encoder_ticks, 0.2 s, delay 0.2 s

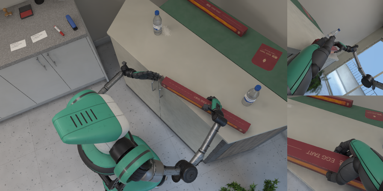R joints 43 35 -26 78 73 -62 7, 602 -179 43, -9 53 -84, 97 24 5, 50, tips 16 16 124, 21 81 125, 4 81 125, -12 80 121, -27 79 109. L joints 10 26 2 78 127 -83 -4, 428 186 64, -39 -91 17, -92 38 -10, 30, tips 55 -104 74, 27 -143 96, 4 -153 102, -18 -145 98, -40 -123 85. Torso joints 315. Base. Camera 21 -415 1413, 22 37 -90, 74 -67 -9
2536,2448,1747,2937,2882,1339,2125,50,16,16,124,21,81,125,4,81,125,-12,80,121,-27,79,109,2162,2339,2067,2935,3493,1102,2003,30,55,-104,74,27,-143,96,4,-153,102,-18,-145,98,-40,-123,85,315,0,0,2048

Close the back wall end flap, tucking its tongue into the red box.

2534,2445,1744,2930,2879,1341,2121,35,12,32,122,21,71,124,4,76,124,-11,79,121,-27,78,109,2167,2334,2053,2933,3476,1114,2001,30,55,-104,75,26,-144,97,4,-153,102,-18,-145,97,-40,-122,85,314,0,0,2048
